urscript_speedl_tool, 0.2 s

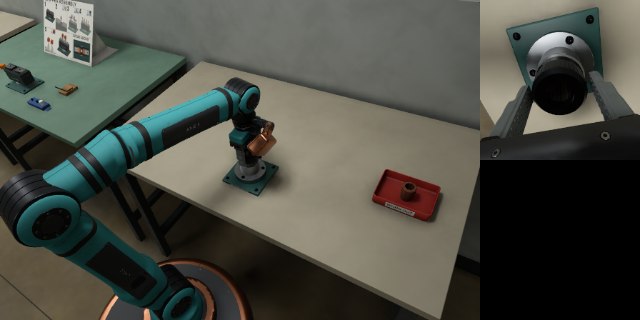R -60 783 800, 0 100 -1, 53 1 85, 68. Camera 881, -8 71 70, 99 11 0

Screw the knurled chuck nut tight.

speedl(in_tool([0.000, 0.002, 0.000, 0.01, 0.00, -2.06]), a=5)
rq_move(96)
